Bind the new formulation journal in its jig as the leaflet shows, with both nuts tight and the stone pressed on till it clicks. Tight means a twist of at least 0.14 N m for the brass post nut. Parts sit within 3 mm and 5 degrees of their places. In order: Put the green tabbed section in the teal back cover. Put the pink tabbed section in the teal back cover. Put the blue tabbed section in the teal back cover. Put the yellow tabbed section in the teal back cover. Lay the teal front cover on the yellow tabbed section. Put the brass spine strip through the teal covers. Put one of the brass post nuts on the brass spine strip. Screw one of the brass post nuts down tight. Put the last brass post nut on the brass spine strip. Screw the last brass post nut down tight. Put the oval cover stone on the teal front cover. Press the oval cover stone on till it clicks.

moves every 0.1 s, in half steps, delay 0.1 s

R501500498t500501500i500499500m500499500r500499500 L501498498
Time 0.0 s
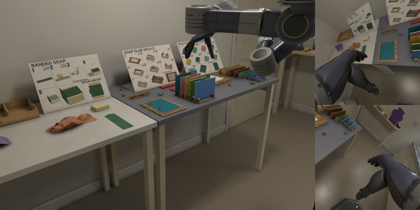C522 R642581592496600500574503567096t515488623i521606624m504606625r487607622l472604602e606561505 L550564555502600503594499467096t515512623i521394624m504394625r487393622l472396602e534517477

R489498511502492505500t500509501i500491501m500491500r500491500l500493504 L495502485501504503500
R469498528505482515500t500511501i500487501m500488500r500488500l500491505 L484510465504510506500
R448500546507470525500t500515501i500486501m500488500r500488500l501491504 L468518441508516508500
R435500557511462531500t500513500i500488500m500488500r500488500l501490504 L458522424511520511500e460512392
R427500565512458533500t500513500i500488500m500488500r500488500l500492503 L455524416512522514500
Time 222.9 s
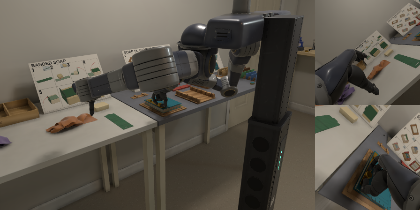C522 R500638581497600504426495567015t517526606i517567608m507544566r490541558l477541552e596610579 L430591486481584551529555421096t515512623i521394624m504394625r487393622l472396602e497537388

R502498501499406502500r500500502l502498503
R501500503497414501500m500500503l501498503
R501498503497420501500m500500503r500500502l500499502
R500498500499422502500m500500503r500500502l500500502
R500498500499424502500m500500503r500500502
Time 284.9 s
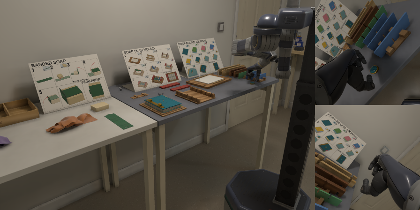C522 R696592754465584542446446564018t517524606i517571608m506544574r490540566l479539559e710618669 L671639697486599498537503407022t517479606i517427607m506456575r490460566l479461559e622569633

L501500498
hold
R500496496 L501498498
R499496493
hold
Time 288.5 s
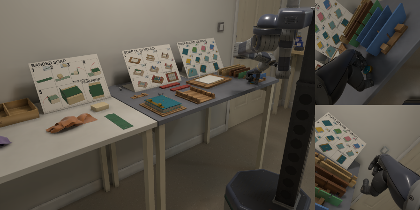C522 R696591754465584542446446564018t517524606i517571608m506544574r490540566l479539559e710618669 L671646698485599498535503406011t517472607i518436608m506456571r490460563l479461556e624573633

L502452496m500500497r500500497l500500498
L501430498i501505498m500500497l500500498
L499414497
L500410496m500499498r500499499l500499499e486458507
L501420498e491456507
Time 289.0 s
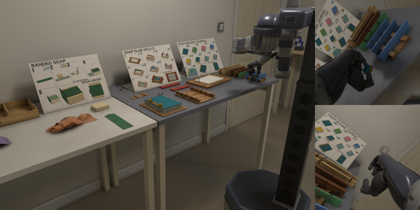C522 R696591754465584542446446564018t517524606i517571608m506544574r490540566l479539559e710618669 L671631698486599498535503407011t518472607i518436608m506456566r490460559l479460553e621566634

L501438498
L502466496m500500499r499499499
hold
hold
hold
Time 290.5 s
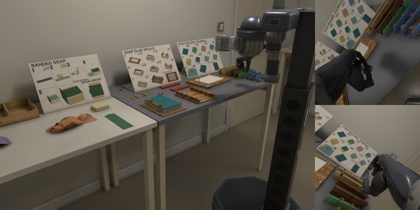C522 R665591731465584541445446564018t517524606i517571608m506544574r490540566l479539559e683618649 L641618676485599498536503407011t518472607i518436608m506456564r490459558l478459552e592559615

B516561502
B515558502
B514554501
B512547501
B510539501
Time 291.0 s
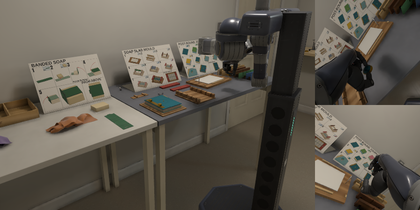C522 R637591711465584541445446563018t517524606i517571608m506544574r490540566l479539559e656618628 L614618655486599498536503407011t518472607i518436608m506456564r490459558l478459552e565559594

B508530501
B505519501
B502508500
hold
hold
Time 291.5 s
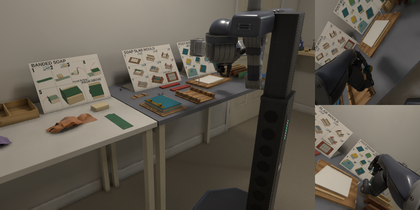C522 R628591704465584541445446563018t517524606i517571608m506544574r490540566l479539559e644618620 L604618648486599498537503407011t518472607i518436608m506456564r490459558l478459552e554559585

hold
hold
hold
hold
hold
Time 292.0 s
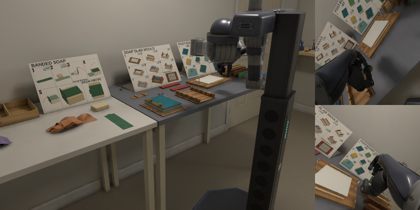C522 R628591704465584541445446563018t517524606i517571608m506544574r490540566l479539559e644618620 L604618648485599498537503407011t518472607i518436608m506456564r490459558l478459552e553559585

hold
L476498485500510500500
L447498470500520500500
L422498459500526500500e392498468
L410500452500532500500e380492454
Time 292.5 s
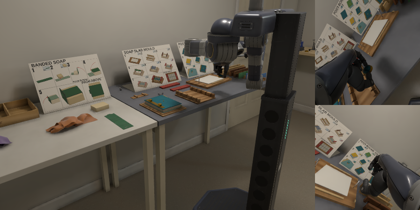C522 R628591704464584541445446563018t517524606i517571608m506544574r490540566l479539559e644618620 L597618645485599499527503404011t518472607i518436608m506456564r490459558l478459552e545559583

L406498450500536500500e375496436
R502498496 L409498449500536500500e383494424
L411498450498536499500e392490413
L409500449498536499500e401488402
L406500450500534500500e411484393
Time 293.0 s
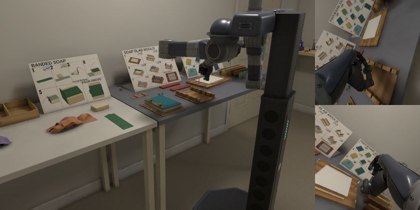C522 R628591704464584541445446563018t517524606i517571608m506544574r490540566l479539559e644618620 L571617632486599504493503400011t518472607i518436608m506456564r490459558l478459552e512557565

L406498450500534500500e427478392
L406498450498536499500e440472388
L408500451498536499500e453464392
Re498500499 L412500452500534500500e468458403
Re499502502 L413500455500532500500e480470412
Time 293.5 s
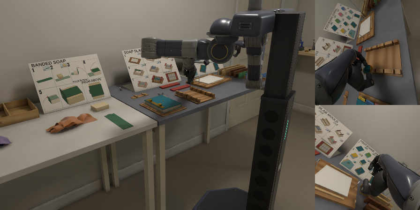C522 R628591704464584541445446563018t517524606i517571608m506544574r490540566l479539559e644618619 L545618619488599508460503408011t518472607i518436608m506456564r490459558l478459552e493550534

L412504457500532500500
L415510456500532500500
L417520455500534500500
L419534456500536500500
L428548460500536500500
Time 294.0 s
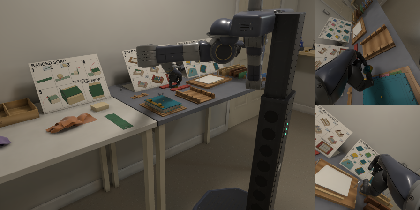C522 R628591704464584541445446563018t517524606i517571608m506544574r490540566l479539559e644618620 L521621607492599512435504424011t518472607i518436608m506456564r490459558l478459552e489554511

L438560466500534500500e511558490
L452556475500526500500
L465542480499514502500
L480524487499506502500
hold
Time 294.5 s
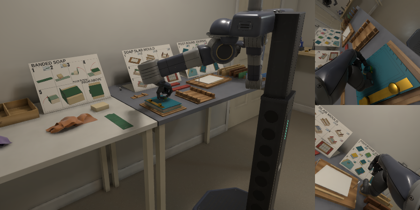C522 R628591704464584541445446563018t517524606i517571608m506544574r490540566l479539559e644618620 L507635600495599513419504441011t518472607i518436608m506456564r490459558l478459552e492569505

L501500498
hold
hold
hold
L499502497500502500500
L497506497
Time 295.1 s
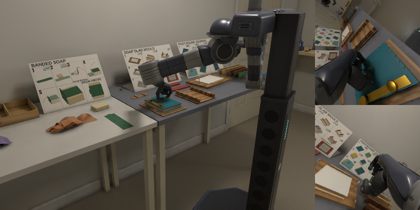C522 R628591704464584541445446563018t517524606i517571608m506544574r490540566l479539559e644618620 L507636600495599513419504441011t518472607i518436608m506456564r490459558l478459552e492570506

L499506497500502500500
L501508498t498498499r500499499
L501508498
L501506498
L501504498
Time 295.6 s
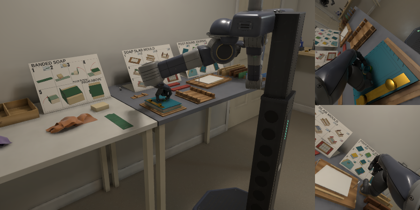C522 R628591704464584541445446563018t517524606i517571608m506544574r490540566l479539559e644618620 L506638600495599513418504443011t517472607i518436608m506456564r490458557l478459552e492571506

hold
hold
Lt500498499i501504498
Lt500499500i500502500
Lt500501500i500499500
Lt500503500i500498500
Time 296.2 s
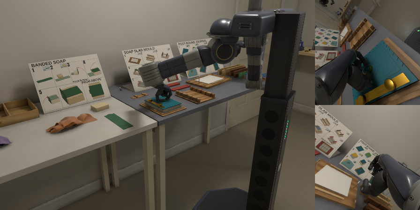C522 R628591704464584541445446563018t517524606i517571608m506544574r490540566l479539559e644618620 L506638600495599513418504443012t516472607i518435608m506456564r490458557l478459552e493571506

Lt499504500i499497500
Lt499505500i499496500
Lt500504500i499495500m500501504r500501504l500500502
Lm500501507
Lm500501507l500502505
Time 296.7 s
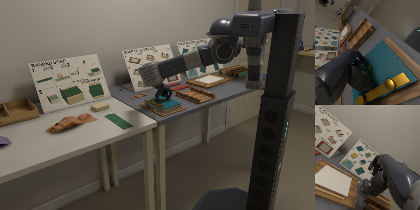C522 R628591704464584541445446563018t517524606i517571608m506544574r490540566l479539559e644618620 L506638600495599513418504443020t516478607i517430608m506456566r490458559l478459553e493572506

Lt501500500m500500506r500500502
L501494498r500500502l501501504
L499478497501502492500r500500502
L497460497504502482500m500500501r500500502l501500502e498496499
L493454497505500465500r500500502
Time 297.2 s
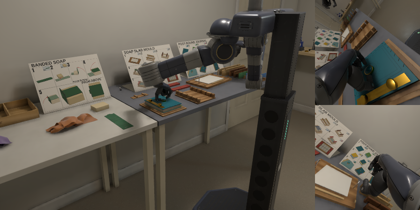C522 R628591704464584541445446563018t517524606i517571608m506544574r490540566l479539559e644618620 L506635600500599514418508443021t517478607i517429608m506457574r490459563l479461559e493571506

L488454497505500450500r500500502
L491460496505500448500
L493470497505500459500r500501501
L496484498503500477500r500501501
L501494498501500492500
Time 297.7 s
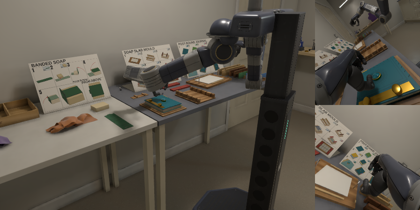C522 R628591704464584541445446563018t517524606i517571608m506544574r490540566l479539559e644618620 L505625600538591518428541444021t517478607i517429608m506457574r490459565l479461560e494577509

hold
hold
hold
Lt513493503i500492503m500500506r500500501
Lt537475500i500469508m498490531r500500517l500501504
Lt548455489i502442498m497447551r496473548l496493529
